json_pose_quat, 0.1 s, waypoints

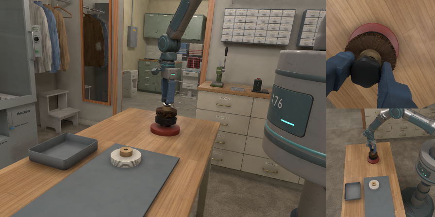R 389 -537 968, 0 0 -100, 33 -95 0, 40. Base. Camera 486 474 1202, -9 -96 -26, -100 7 7
{"arm": {"position": [0.389, -0.537, 0.968], "rotation": [0.001, 0.986, 0.165, -0.002], "gripper": 0.040}, "base": [0.000, 0.000, 0.000]}

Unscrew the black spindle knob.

{"arm": {"position": [0.401, -0.523, 0.970], "rotation": [-0.003, 0.796, 0.605, 0.000], "gripper": 0.030}}
